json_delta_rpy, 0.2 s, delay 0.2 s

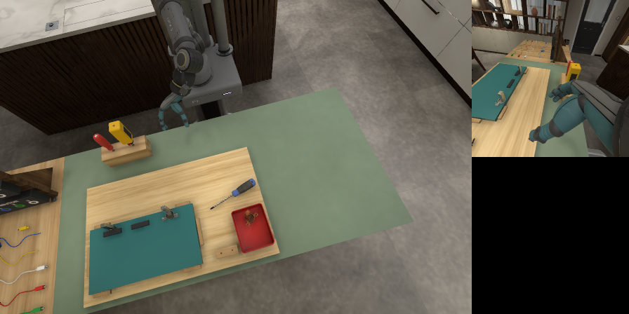R 439 -107 1120, 59 -3 -81, -26 -95 -16, 69, tips 13 -2 104, 18 80 106, 3 80 105. Base. Camera 921 38 1774, -43 3 -90, 25 97 -8

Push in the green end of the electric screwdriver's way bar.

{"arm": {"position": {"x": -27.8, "y": -35.7, "z": -17.7}, "rotation": {"roll": 1.9, "pitch": 0.6, "yaw": -9.4}, "grip": 0.87}}
